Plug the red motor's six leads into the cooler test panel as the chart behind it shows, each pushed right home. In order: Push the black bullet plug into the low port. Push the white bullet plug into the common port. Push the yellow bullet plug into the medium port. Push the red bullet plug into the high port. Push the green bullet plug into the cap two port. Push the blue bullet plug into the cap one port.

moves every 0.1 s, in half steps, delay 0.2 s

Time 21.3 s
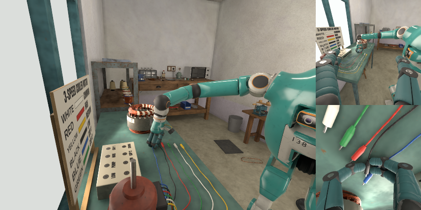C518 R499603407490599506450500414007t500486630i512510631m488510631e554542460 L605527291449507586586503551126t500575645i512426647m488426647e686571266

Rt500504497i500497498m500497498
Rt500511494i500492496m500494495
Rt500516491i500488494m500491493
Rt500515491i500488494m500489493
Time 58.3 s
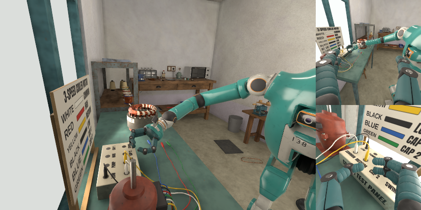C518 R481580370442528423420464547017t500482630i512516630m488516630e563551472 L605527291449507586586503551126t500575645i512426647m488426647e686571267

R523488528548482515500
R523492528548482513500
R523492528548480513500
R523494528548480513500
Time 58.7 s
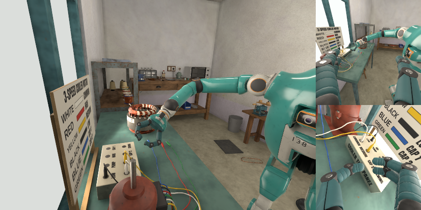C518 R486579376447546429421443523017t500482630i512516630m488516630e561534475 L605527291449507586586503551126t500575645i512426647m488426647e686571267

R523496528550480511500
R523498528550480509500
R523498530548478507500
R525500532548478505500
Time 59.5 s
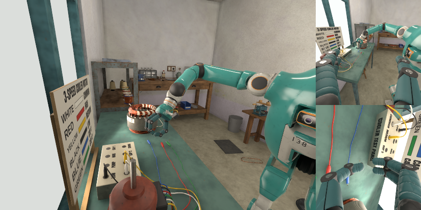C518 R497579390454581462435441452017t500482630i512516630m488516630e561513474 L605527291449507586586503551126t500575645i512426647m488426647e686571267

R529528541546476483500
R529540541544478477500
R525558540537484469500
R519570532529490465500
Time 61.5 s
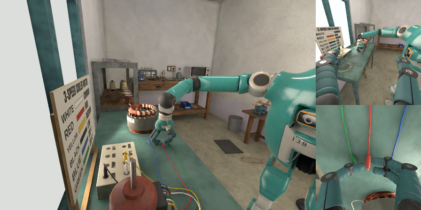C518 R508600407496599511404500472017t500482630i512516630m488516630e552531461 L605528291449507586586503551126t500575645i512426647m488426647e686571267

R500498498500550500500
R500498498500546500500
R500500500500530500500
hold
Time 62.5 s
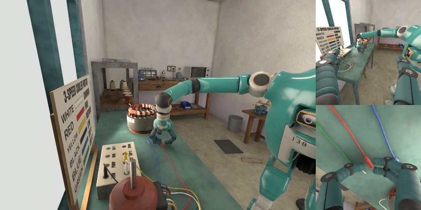C518 R508599406502599512402500519018t500482629i512517630m488517630e551534459 L605527291449507586586503551126t500575645i512426647m488426647e686571267

R500512500
R500512500
R500512500
R500512500
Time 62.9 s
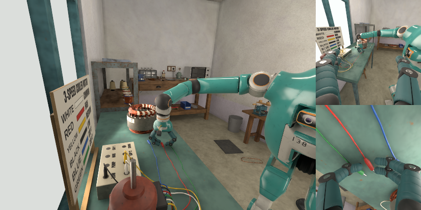C518 R508601406502599512402500521025t500478629i512520631m488520630e551535458 L605527291449507586586503551126t500575645i512426647m488426647e686571267

R500510500
R502510500
R500500500
Ri500501502
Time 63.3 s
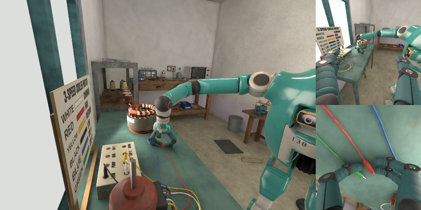C518 R508603406502599511402500521024t500478629i512520629m488520630e552536458 L605527291449507586586503551126t500575645i512426647m488426647e686571267

hold
hold
Ri500501502
hold
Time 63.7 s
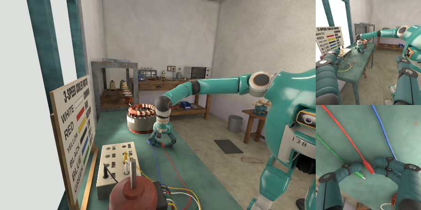C518 R508603406502599511402500521024t500478629i512520630m488520630e551536458 L605528291449507586586503551126t500575645i512426647m488426647e686571267

hold
hold
Ri500502501
hold
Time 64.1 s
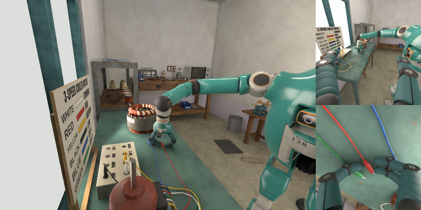C518 R508603406502599511402500521024t500478629i512520630m488520630e551536458 L605527291449507586586503551126t500575645i512426647m488426647e686571267

hold
R502502500t500504500i500498501m500497500
R502502502502498500500t500505500i500495500m500495500
R502502502502496500500t500505500
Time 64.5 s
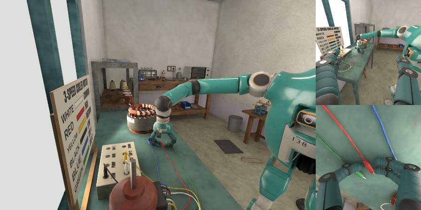C518 R508603406502599511402500521025t500478629i512520630m488520630e551536458 L605527291449507586586503551126t500575645i512426647m488426647e686571267

Rt500504500i500495500m500495500
Ri500495500m500495500
Rt500503500m500495500
Rt500503500i500496501m500495500
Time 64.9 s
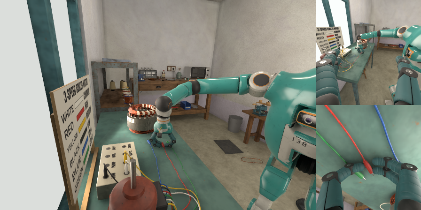C518 R508603406502599512402500519015t500484630i512515630m488515631e551536458 L605527291449507586586503551126t500575645i512426647m488426647e686571267

R500502500t500499500i500496501m500498500
Ri500496501m500501500
Ri500495501
Ri500495500
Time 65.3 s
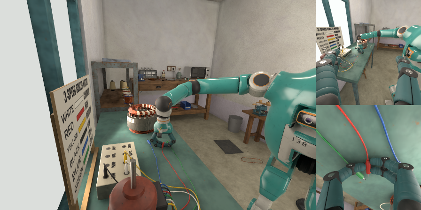C518 R508603406502599512402500519007t500486630i512510630m488511631e551536458 L605527291449507586586503551126t500575645i512426647m488426647e686571267

Rt500503499i500499499m500498499
Rt500509496i500496497m500493497
Rt500514492i500492495m500489494
R500502500t500514491i500490494m500488494
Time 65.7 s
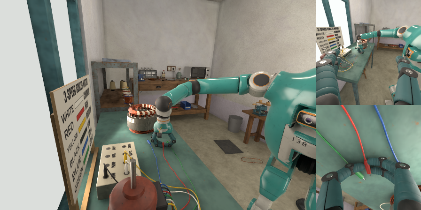C518 R508603406502599512402500519008t500484630i512506630m488512631e551536458 L605527291449507586586503551126t500575645i512426647m488426647e686571267

Rt500511494i500490495m500490495
Rt500510495i500492496m500492496
R500500500t500512493i500490494m500490494
R498482498498496506500t500514492i500489494m500488494
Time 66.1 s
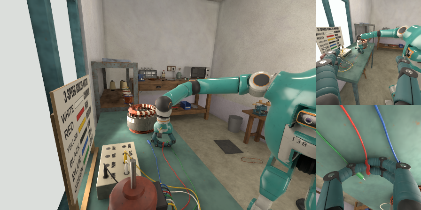C518 R508603406502599512402500519003t500488628i512507630m488509630e552536458 L605527291449507586586503551126t500575645i512426647m488426647e686571267

R494460496494492514500t500513492
R484438488489492528500t500510494i500491495m500491495
R474430481481492540500m500490495
R466432475475496542500t500511493i500490494m500490494
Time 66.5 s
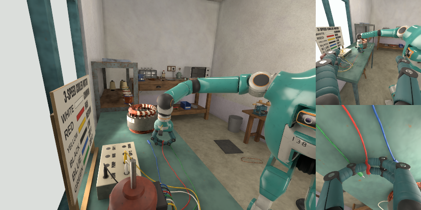C518 R507599406496599510401495516003t500488629i512507630m488509631e552533461 L605527291449507586586503551126t500575645i512426647m488426647e686571267

R459440471471500543500t500513492i500489493m500489493
R453448469465502541500i500489494m500489494
R451454467461504535500t500511494i500490495m500490495
R447460463459504531500t500512493i500489494m500489494
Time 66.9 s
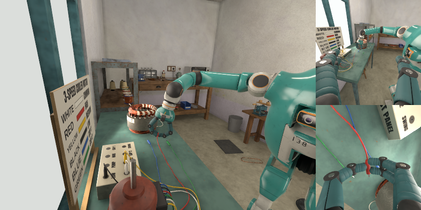C518 R499584400465594492407467517003t500488629i512507631m488509631e557523469 L605527291449507586586503551126t500575645i512426647m488426647e686571267

R445466461455504527500t500514492i500488493m500488493
R443474463452506523500t500515490i500487492m500487492
R443480463450506519500e500526502
R445486463450504515500e496546496
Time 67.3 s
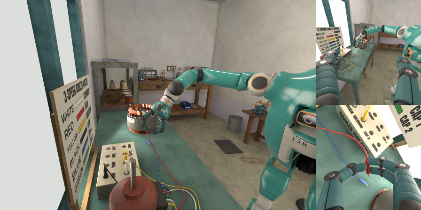C518 R488575391445576466417454533003t500488629i512507631m488509631e560519473 L605527291449507586586503551126t500575645i512426647m488426647e686571267

R445488463448504511500
R445498465448506507500
R445498465448506505500
R447504463448506505500
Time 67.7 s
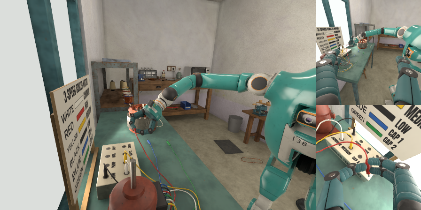C518 R475570382436552444424462552003t500488629i512507631m488509631e559529472 L605528291449507586586503551126t500575645i512426647m488426647e687571267

R447510461448508503500
R445518459448510499500
R443526455450512497500
R455536463464510497500
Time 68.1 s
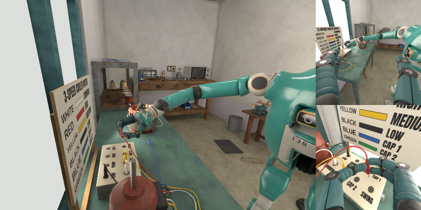C518 R463570373432526431427485567003t500488629i512507631m488509631e558548464 L605527291449507586586503551126t500575645i512426647m488426647e686571267

R472542475480508494500
R486528488492506494500t500514491
Rt500511493i500490494m500490494
hold
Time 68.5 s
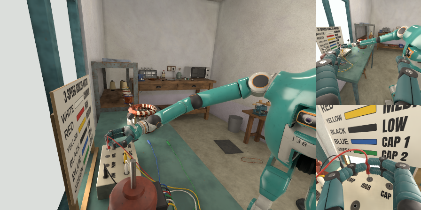C518 R454576365428509432432507573003t500488629i512507631m488509631e554557450 L605527291449507586586503551126t500575645i512426647m488426647e686571267

R500502500
hold
hold
hold
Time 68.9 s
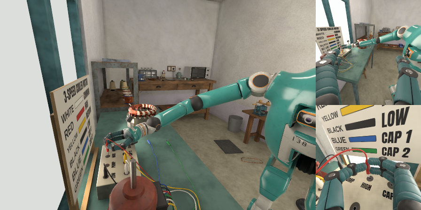C518 R453578365427509432433509574003t500488629i512507631m488509631e555558449 L605527291449507586586503551126t500575645i512426647m488426647e686571267

R500500500502500502500
R498504500504500504500
R498508500504500504500
R500510500
R500512500
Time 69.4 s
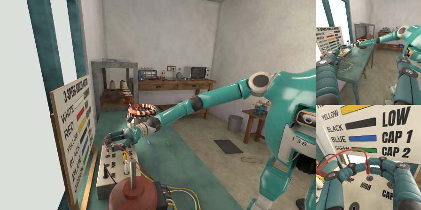C518 R453579365427509433433506574003t500488629i512507631m488509631e555558448 L605527291449507586586503551126t500575645i512426647m488426647e686571267

R500512500
R500510500
R500514500502500500500
R502516500t500513492i500489493m500489493
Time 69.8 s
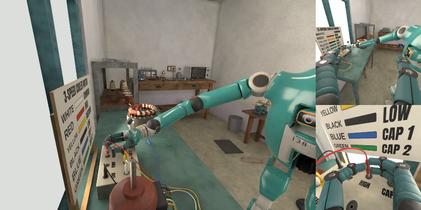C518 R453581365427509433433505574003t500488629i512507631m488509631e555559447 L605527291449507586586503551126t500575645i512426647m488426647e686571267

R502518502t500514491i500488493m500488493
R500522502t500515490i500486492m500486492
R500520502
R502524502
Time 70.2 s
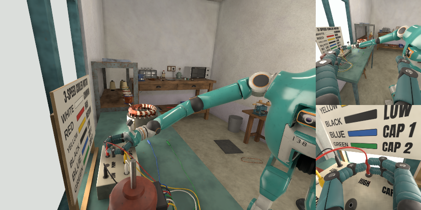C518 R453582365427509433433504574003t500488629i512507631m488509631e554559447 L605528291449507586586503551126t500575645i512426647m488426647e686571267

R502528502
R502532502
R502534502504500496500
R502532500
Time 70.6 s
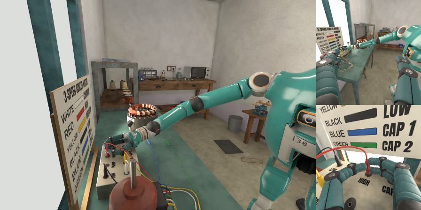C518 R453583365427508433433504574003t500488630i512507631m488509631e554559446 L605527291449507586586503551126t500575645i512426647m488426647e687571267

R502536500
R502542502
R498504500502500498500
hold
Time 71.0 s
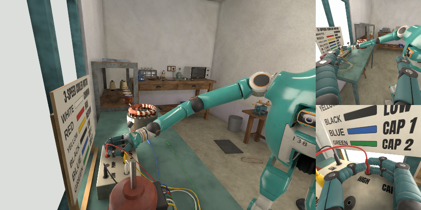C518 R453584365427508432433504574003t500488630i512507631m488509631e554559445 L606527291449507586586503551126t500575645i512426647m488426647e686571267

hold
R500504500 L500498500
hold
hold
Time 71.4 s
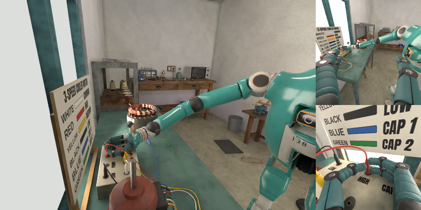C518 R453584365427509432433504574003t500488630i512507631m488509631e554559446 L605527291449507586586503551126t500575645i512426647m488426647e686571267

R502508500500500498500
R502510500
hold
hold
R500500500500500500500
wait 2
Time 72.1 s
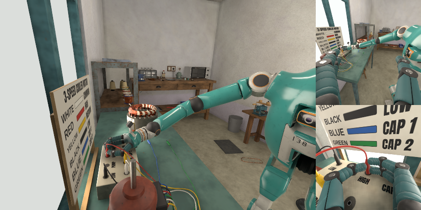C518 R453584365427509433433504574003t500488630i512507631m488509631e554559446 L605527291449507586586503551126t500575645i512426647m488426647e686571267

L500500500
Rt500515490i500487492m500487492
Rt500509494i500494495m500494495
Rt500500499i500504498m500502498
Rt500495500i500509499m500507499
Rt500494501i500509500m500507500
Rt500495500
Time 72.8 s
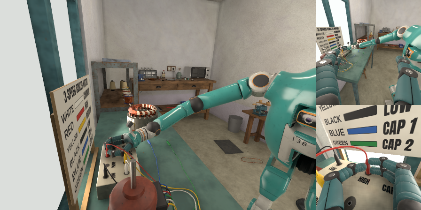C518 R453584365427509432433504574005t500487629i512509630m488510630e554559446 L605527291449507586586503551126t500575645i512426647m488426647e686571267

Rt500498500i500503500m500502500
hold
R506500508502498500500
R520498526508494502500t500501500
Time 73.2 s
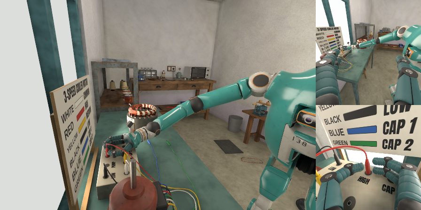C518 R453584365427509433433504574017t500482629i512516631m488516631e554559446 L605528291449507586586503551126t500575645i512426647m488426647e686571267

R537494541518488504500
R549484547534484505500
R553480545546484505500
R553480537550484505500
